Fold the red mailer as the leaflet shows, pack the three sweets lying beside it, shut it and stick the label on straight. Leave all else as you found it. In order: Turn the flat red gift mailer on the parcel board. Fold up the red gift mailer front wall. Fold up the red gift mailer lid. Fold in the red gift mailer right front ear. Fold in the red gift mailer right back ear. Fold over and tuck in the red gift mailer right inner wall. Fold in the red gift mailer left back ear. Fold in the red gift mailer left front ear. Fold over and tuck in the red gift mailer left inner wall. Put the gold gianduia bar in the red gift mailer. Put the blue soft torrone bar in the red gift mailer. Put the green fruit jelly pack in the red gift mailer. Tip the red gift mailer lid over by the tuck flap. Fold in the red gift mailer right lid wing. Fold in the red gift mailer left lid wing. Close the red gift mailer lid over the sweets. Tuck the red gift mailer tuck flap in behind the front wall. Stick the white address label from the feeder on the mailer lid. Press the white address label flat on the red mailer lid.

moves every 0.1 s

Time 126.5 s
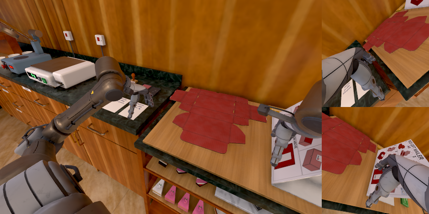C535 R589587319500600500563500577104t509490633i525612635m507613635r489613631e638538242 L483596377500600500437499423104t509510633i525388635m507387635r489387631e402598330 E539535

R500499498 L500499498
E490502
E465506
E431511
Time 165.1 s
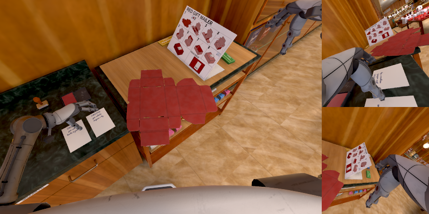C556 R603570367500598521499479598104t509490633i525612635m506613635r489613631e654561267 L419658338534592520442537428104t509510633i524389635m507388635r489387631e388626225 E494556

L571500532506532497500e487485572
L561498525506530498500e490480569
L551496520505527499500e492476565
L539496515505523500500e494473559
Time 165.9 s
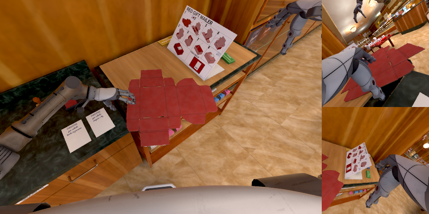C556 R603570366500598521499479598104t509490633i525612635m506613635r489613631e654561266 L456656354543590504411543486104t509510633i524389635m507387635r489387631e381607272 E494556

L503497505502507501500e501485521
L501497503501504501500e501490514
hold
hold
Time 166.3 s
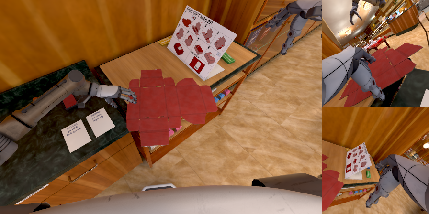C557 R603570366500598521499479598104t509490633i525612635m506613635r489613631e654561266 L457656356542591503409542493104t509510633i524389635m507387635r489387631e381602278 E494556

hold
hold
R482516498498495500500t500501500i500499500m500499500r500499500 Lt501496501i500499500m500502500r500501500
R464534499497491500500t501504501i500496501m500495500r500495500 Lt501492501i500503500m500505500r500505500
R457541500497489500500t501507500i500493500m500492500r500492500 Lt502490501i500506500m500508500r500508500
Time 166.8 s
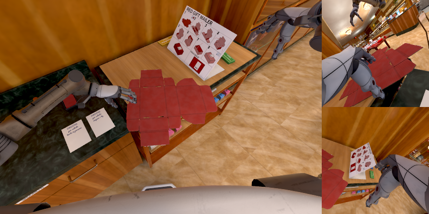C556 R595577366498598518492482598103t509492633i525610635m506611635r489611631e653565269 L457656356542591503409542493100t509506634i524390636m507390635r489388631e381602278 E494556

R457540499496489499500t501509500i500491500m500490500r500490500 Lt502490500i501509500m500510500r500510500
R457540498496488499500t502510500i500490500m500490500r500490500 Lt502490500i501509500m500510500r500510500
R457539498497488500500t502510500i500490500m500490500r500490500 Lt502490500i500510500m500510500r500510500
R457540498497489500500t502510500i500490500m500490500r500490500 Lt502490500i500510500m500511500r500510500
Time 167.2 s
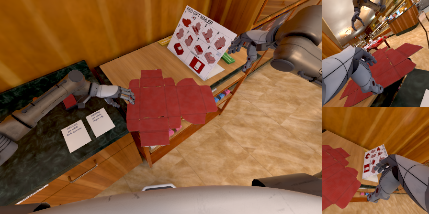C557 R577595366497599512475488596077t511504634i525597636m506598635r489598631e647576277 L457656356542591503409542493074t512493634i525403636m507403635r489402631e381602278 E494556

R457540499496489499500t502510500i500490500m500489500r500490500 Lt502489500i500510500m500511500r500511500
R457540499496489499500t502511500i500490500m500489500r500490500 Lt502490500i500510500m500511500r500511500
R457540499497489499500t502511500i500489500m500489500r500489500 Lt501491500i500511500m500510500r500511500
R458540499497489499500t502510501i500489500m500489500r500489500 Lt501491500i500511500m500510500r500510500
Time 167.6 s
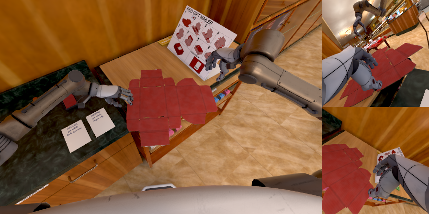C557 R559613366498600506460494591050t513518634i525584636m506584635r489585631e637589286 L457656356542591503409542493047t514480634i525416636m507417635r489416631e381602278 E494556

R458540498497488499500t501509501i500493500m500493500r500490500 Lt501496500i500507500m500503500
R458539498497488499500t501503500i500495500m500495500r500495500 Lt500491498i499506498m500503499r500506500
R458540499497489498500t500503500i500496500m500496500r500497500 Lt500502500i500502500m500501500r500501500
R458540499497489498500t500504499m500499500 Lt500500501i500502500m500504500r500503500
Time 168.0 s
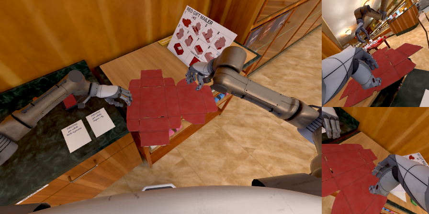C556 R541631366500600501444500583034t514525634i525575636m506575635r489575631e625599293 L457656356542591503409542493032t515472633i524425635m507422635r489424631e381602278 E494556

R458540499497489498500t501517496i499491498m500496499 Lt500500501m500504501
R458539499497490499500t500501500i500499500m500499500 Lt501485497i499508498m500504499
R457540498498490499500i500502500 Lt500499500i500501500m500501500
R458540498499492498500 Lt500502501
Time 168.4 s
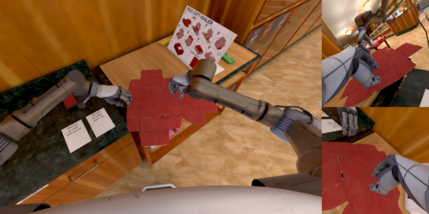C557 R522649365503600496432505573026t515530634i524572635m506573635r489574631e611607300 L457656356542591503410542493022t516466633i524430634m507427635r489426631e381602277 E494556

R462537498499494499500
R476523499
R493507499
hold
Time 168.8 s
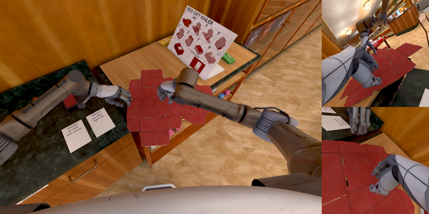C557 R512659365505600495428507569030t515528634i524574635m506573635r489574631e601612301 L457656356542591503410542493029t515472635i525427635m507426635r489426631e381602277 E494556

hold
R501499500500500500500
hold
hold
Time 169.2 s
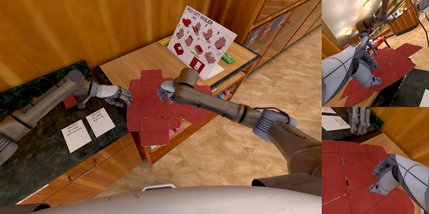C557 R511659365505600495428507569030t515528634i524574635m506573635r489574631e601612302 L457656356542591503410542493029t515472635i525427635m507426635r489426631e381602278 E494556

hold
hold
hold
R502499499 L501498499
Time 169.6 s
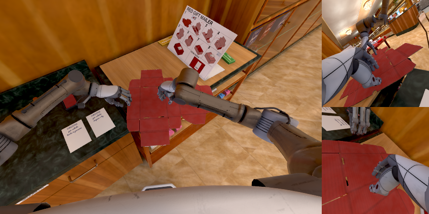C557 R512659365505600495428507569030t515528634i524574635m506573635r489574631e601612302 L457656356542591503410542493029t515472635i525427635m507426635r489426631e381602278 E494556

L502498499
hold
R501499499 L501499498
hold
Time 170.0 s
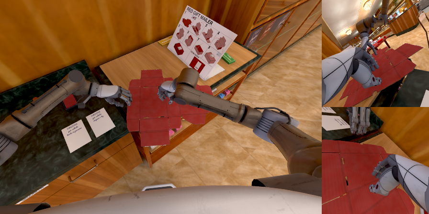C557 R512659365505600495428507569030t515528634i524574635m506573635r489574631e601612301 L457656356542591503410542493029t515472635i525427635m507426635r489426631e381602277 E494556

hold
R500511499 L500509499500500499500
R499522499 L500519499501500498500
R499525498 L500523498501500497500
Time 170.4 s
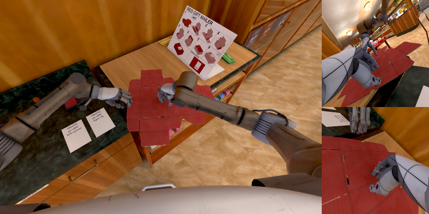C557 R511665365505600495428507569030t515528634i524574635m506573635r489574631e600614300 L457661356544590503411544494029t515472635i525427635m507426635r489426631e383604277 E494556

R499520498 L500522498
R500515499 L501518499500500499500
R500510499 L502513499
R502513498i501502501m500502501 L502511499
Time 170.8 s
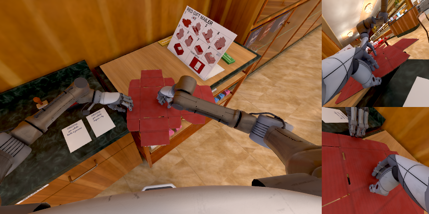C556 R511670366504600496428505569027t515528634i524571634m506571634r489574631e599616299 L457668356546589503411546494029t515472635i525427635m507426635r489426631e387609278 E494556

R503516498i501503502m500503501 L502511500
R503516497i501505502m501505502 L501507501
Ri501506503m501506502
Rt500501500i501507503m501507502
Ri501508503m500507503
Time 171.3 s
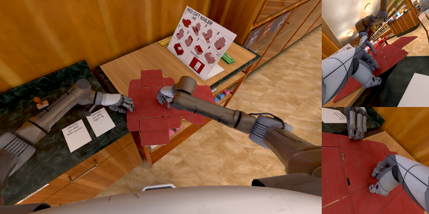C556 R510670367503600497428504569027t515527634i524569634m507571634r489574631e598617300 L458671357546589503411546494029t515472635i525427635m507426635r489426631e389610279 E494556

Ri502510503m500508503
Ri502511503
Rm500508503 L500500501
Rt500502500i502512504m500509504 L500500503
Ri502513504
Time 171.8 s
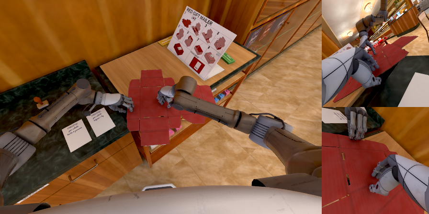C556 R510670367503600497428504569026t515528634i524569634m507572634r489574631e598617300 L458671358546589504411546494029t515472635i525427635m507426635r489426631e389610279 E494556

Rt500501500i502514504
R503517497t500499500i502515503m500509503 Lt500501499
Ri502516503m500509503
Rm500510503 L502500501t500501500
Ri503517503 L504499501
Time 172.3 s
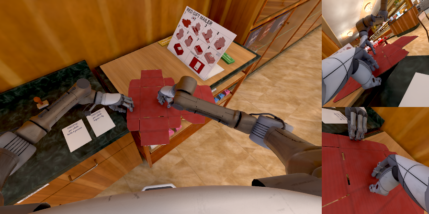C556 R510669367502600497428504569027t515528634i524570635m506573635r489574631e598617300 L458671358546589504411546494030t515473634i525427635m507426635r489426631e389610280 E494556

Ri503518503 L505498501
Ri503519503 L506497501500499500500
Ri503520503 L506494502
Ri503521503m500510504 L505492501t500499500
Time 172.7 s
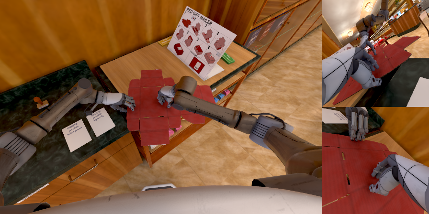C556 R511669367502600497428504569028t515528634i525570635m506573635r489574631e598617300 L460669358545589504411545493032t514475635i525427635m507426635r489426631e389610280 E494556

L507490501e496494503
Ri503522502 L510489501t501495499
Ri503523502 L510490502t501492499
Lt502488498
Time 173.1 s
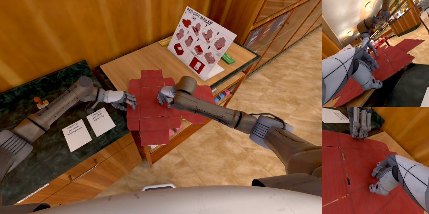C556 R511669367503600497428504569028t515528634i525570635m506573635r489574631e599617300 L462666358545589504411545493039t513482635i525427635m507426635r489426631e388608281 E494556

Ri503524503m500511504 L505498501t503484498
Ri503525503 Lt503482497
Lt504480497
Ri503526502 Lt504478497
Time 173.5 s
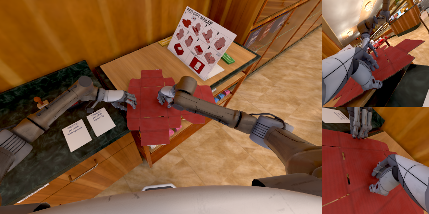C556 R511669367503600498428504569028t515528634i525571635m506574635r489574631e599617300 L462665358545589504411545493039t513482635i525427635m507426635r489426631e388608281 E494556

Ri503526502 Lt504477496
Ri503527502 L506497501t504476496
Ri503528502 L509493501t504475495
Rm501511504 L511490502t505475495
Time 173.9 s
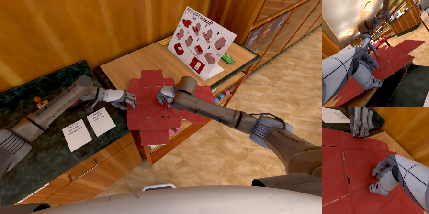C556 R511669367503600498428504569028t515528634i525571635m506574635r489574631e599617300 L462664358544589504411545493037t514479635i525427635m507426635r489426631e387607281 E494556

Ri503529502 L513488502500501499500t505473494
L514489501t505472494
Ri503529502 L516490501500501500500t505472494
Ri503530502 L518492501t505472493
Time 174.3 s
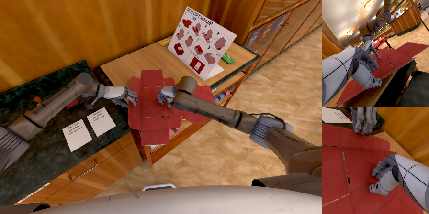C556 R511670368503600498428504569029t515528634i525571635m506574635r489574631e599617300 L464659359544590504410544493033t514476634i525427635m507426635r489426631e386605282 E494556

L520495501499501500500
Rm501510504 L518500501499500500500
L509499502500500500500t501493498
Ri503525501m500508504 Lt500500501
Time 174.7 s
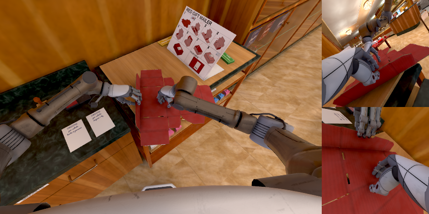C556 R510669367502600498428503569032t515528634i525577636m507575636r489574631e598617300 L470656359542591504410542493011t518454629i525427635m507426635r489426631e387605284 E494556

Ri503523501 L500501500t499504502
Ri503520500 Lt499507502
Ri503516500 Lt498508502
Ri502512500m500508502 Lt499508502
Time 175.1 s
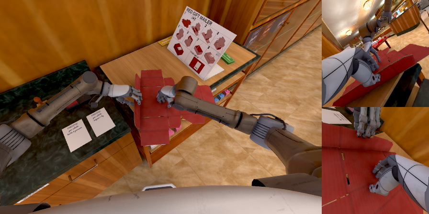C556 R511669368501600498428502569036t515528634i525585637m507574637r489574631e599617300 L470656359542591504410543493019t517461632i525427635m507426635r489426631e387605284 E494556

Ri502508501 Lt499507501
Ri502506501m499508502 Lt499505501
Ri502503501 Lt499503500
Ri502501501 Lt500501500
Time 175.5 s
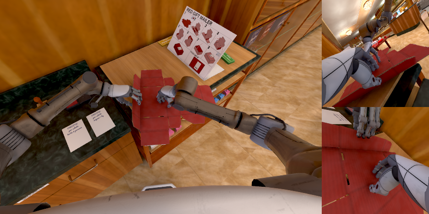C556 R511669368501600498428502569036t515527634i525584637m506575636r489574631e599617299 L470656359542590504410543493030t515473634i525427635m507426635r489426631e387605283 E494556

Ri502500501
Ri501498501m500506502 Lt500498500
Ri501497500m501506501 Lt500497500
Ri501495500m501505501 L508498499500500504500
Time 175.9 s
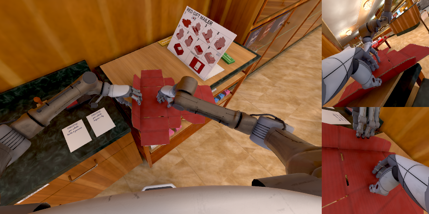C556 R510669368501600499428502569035t515527634i526582637m506576636r489574631e599617299 L470657358542590504410543493032t514475635i525427635m507426635r489426631e387605283 E494556

Ri501494500 L522495497499500510500t501496499
Ri500493500 L533495496499500515500t501495499
Ri500492500m500504501 L539499495499500518500t501494499
Ri500491500m500503501 L539505496499500518500t501492499
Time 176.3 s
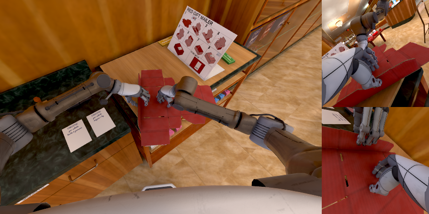C556 R510669368501600498428502570035t515527634i525581636m507576636r489574631e599617299 L480656357523597502403523493034t514477635i525427635m507426635r489426631e390600290 E494556

Ri500489499 L536511498499500516500
Ri500488499m500502501 L521508499499500510500t502491499
Ri500487498m500501500 L500499500500499500500t502491499
Ri499486498 L480494503501499491500t502491498
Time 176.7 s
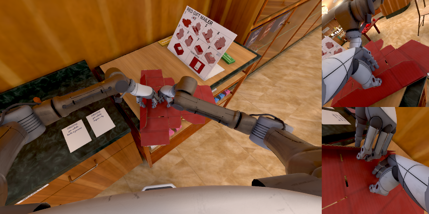C556 R510669367500600498428501570034t515527634i526580636m507576636r489574631e598617298 L488659356509600501401509493032t514475635i525427635m507426635r489426631e396599296 E494556

Ri499485498m500501500 L469494506501500485500t501492498
Ri499484497m500500501 L466499509502502483500t501495499
Ri499483497m500499500 L469506511502503484500
Ri499482497 L474512511502504486500t500500501
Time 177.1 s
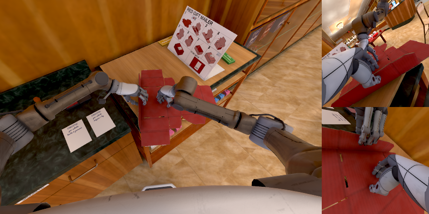C556 R510669367501600498428502570030t515527634i525573635m506574635r489574631e599617298 L475658360532595503405532495024t516467633i525427635m507426635r489426631e390601288 E494556

Ri499488498m500501501 L479515509503506488500t500502501
Ri500495499m500499502 L486512507503506492500t499504501
Ri500506502 L494506503t499504500
Ri501511502 Lt499504500
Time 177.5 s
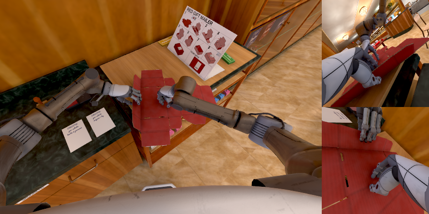C556 R510670367503600498428504569024t515529634i524563633m506576634r489574631e598617299 L469662363544590504410544503027t515470634i525427635m507426635r489426631e393605288 E494556

Rt500498501i500511502m501498503
Ri501512502m501497503 L502500500500500500500
Rt499497501i501512503m501497504
Ri501512502m500496503
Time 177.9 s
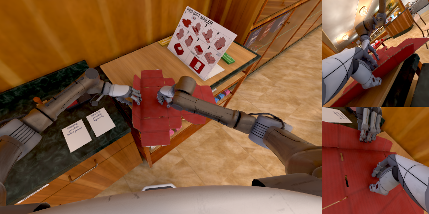C556 R510670367503600498428504569027t515529634i524568634m507576634r489574631e598617299 L469662363544590504410544503030t515472634i525427635m507426635r489426631e393606288 E494556

R505511494t499497500i501512502m500496503 Lt501497500i500503500m500503500r500503500
R505502494i501512502m500496503 L502499499t501495500i500504500m500505500r500505500
R505493495t500500499i501509502 L503499498i500504500r500505500
R504485497i500501500m500496501 Lt501496500i500504500m500505500r500505500
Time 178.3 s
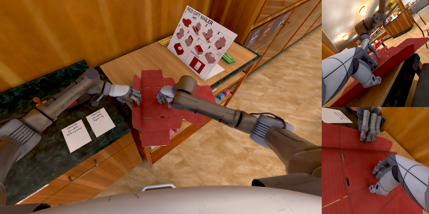C557 R511668365504600496428506569034t515526634i525581636m507573637r489574631e599616298 L469662362544590503410544503021t515468634i525430635m507430635r489430631e393605287 E494556

R501477498t500501500i499494499m500499499 L502499497t500497500i500504500m500505500r500505500e500497502
R500475498i499493499m500502498 Lt500497500i500504500m500505500r500505500
R500481498 Lt501497500i500504500m500505500r500505500
R500490499i500498500 Lt501497500i500504500m500505500r500505500
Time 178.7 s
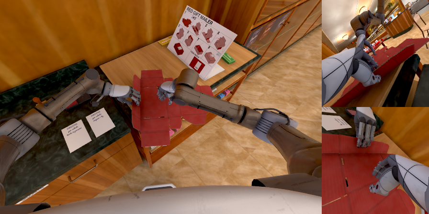C557 R511659365505600495428507569030t515527634i525575635m507573636r489574631e601613301 L469662362544590503410544503012t516464634i525435635m507437635r489437631e392605287 E494556

L500500499t501497500i500505500m500505500r500505500
Lt501497500i500505500m500505500r500505500
Lt501497500i500505500m500505500r500505500
Lt501497500i500505500m500504500
